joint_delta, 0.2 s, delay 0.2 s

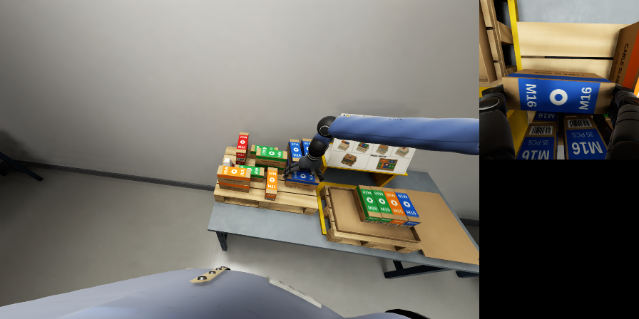R joints 85 39 -112 98 -65 -8 58, 738 -230 189, 1 1 -100, -1 100 1, 152, tips 0 -100 171, 15 98 173, -15 97 173. Torso joints 902. Base. Camera 135 9 994, 63 13 -77, 20 -98 0

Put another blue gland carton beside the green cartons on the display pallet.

R533544470530512515316500t500514506i500489505m500489505
